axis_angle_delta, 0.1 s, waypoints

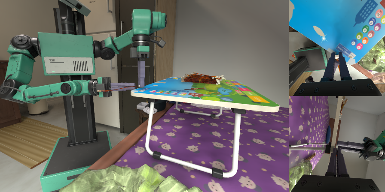R 447 257 747, 52 86 6, -10 -1 99, 2. L 455 292 758, 0 1 -100, 100 -6 0, 12. Camera 962 119 835, -91 33 -23, 34 94 0

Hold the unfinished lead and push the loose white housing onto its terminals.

right position: 0.0 0.2 -0.3; rotation: -0.87 0.41 0.27 0.5; gripper: 0.0
left position: -0.1 -0.2 -0.3; rotation: -0.64 0.40 0.66 0.5; gripper: 0.0
